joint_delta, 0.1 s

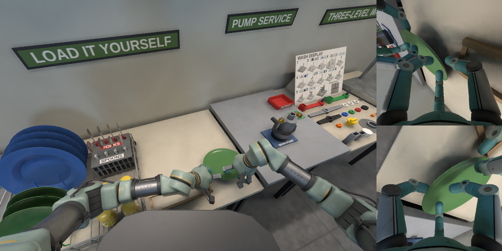R joints 30 41 -49 108 -164 98 163, 460 -211 803, 22 15 -96, 79 56 26, 43, tips 0 -30 133, 25 15 132, -25 15 133. L joints 39 17 -82 102 29 -60 73, 442 -108 804, 46 -57 -68, -64 32 -70, 28, tips 0 22 147, 19 -11 146, -19 -11 146. Torso joints 437. Base. Head 0 46. Camera 106 -1 1473, 70 0 -72, 0 -100 0

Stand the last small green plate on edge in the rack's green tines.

R501500500501500501500499t500501499i500500500m500500500 L513470498446506524484501i500500500m500500500 B500500500
